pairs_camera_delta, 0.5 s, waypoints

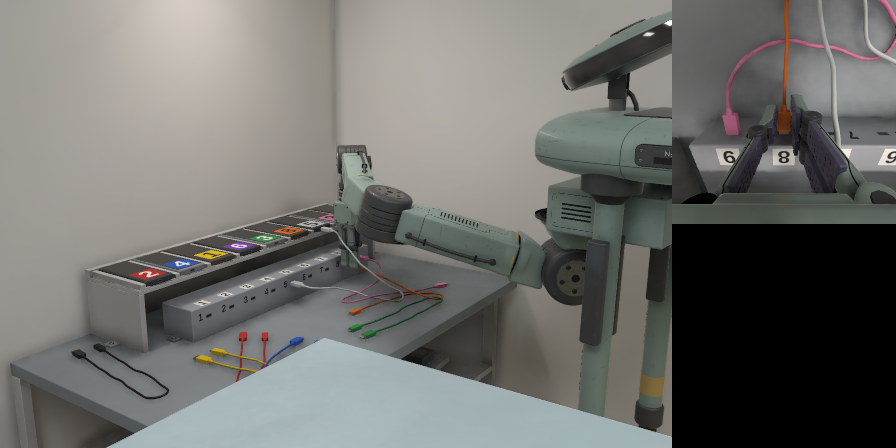R 41 85 1812, 1 97 23, -61 19 -77, 15. Base. Camera 570, -2 -97 -23

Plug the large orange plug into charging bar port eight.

position x=-6 y=-1 z=+4 rotation rx=+0.5 ry=-0.2 rz=+0.3 grip=-15
